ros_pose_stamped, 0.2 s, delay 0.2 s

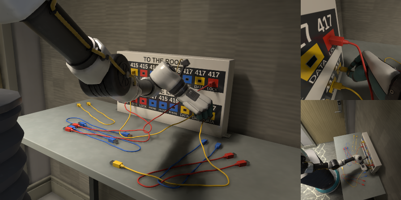R 606 -497 935, 48 -28 -83, -51 -86 -1, 0, tips 14 38 124, 16 56 126, 6 44 72, -10 40 63, -21 39 57. Base. Camera -260 -454 1219, 95 18 -26, 19 -98 3
pose: {position: {x: 0.6064, y: -0.4970, z: 0.9354}, orientation: {x: 0.922, y: -0.253, z: 0.282, w: 0.074}}
gripper: {position: 0.0000}
thumb: {thumb_x: 0.0144, thumb_y: 0.0380, thumb_z: 0.1242}
index: {index_x: 0.0161, index_y: 0.0556, index_z: 0.1255}
middle: {middle_x: 0.0065, middle_y: 0.0436, middle_z: 0.0721}
ring: {ring_x: -0.0101, ring_y: 0.0405, ring_z: 0.0634}
little: {little_x: -0.0209, little_y: 0.0386, little_z: 0.0571}
base: {forward: 0.0000, left: 0.0000, turn_left: 0.000}

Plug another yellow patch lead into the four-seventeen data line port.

pose: {position: {x: 0.6179, y: -0.4966, z: 0.9363}, orientation: {x: 0.922, y: -0.253, z: 0.283, w: 0.074}}
gripper: {position: 0.0001}
thumb: {thumb_x: 0.0163, thumb_y: 0.0528, thumb_z: 0.1189}
index: {index_x: 0.0189, index_y: 0.0414, index_z: 0.1199}
middle: {middle_x: 0.0065, middle_y: 0.0437, middle_z: 0.0676}
ring: {ring_x: -0.0100, ring_y: 0.0404, ring_z: 0.0589}
little: {little_x: -0.0199, little_y: 0.0396, little_z: 0.0541}
base: {forward: -0.0003, left: 0.0001, turn_left: -0.001}
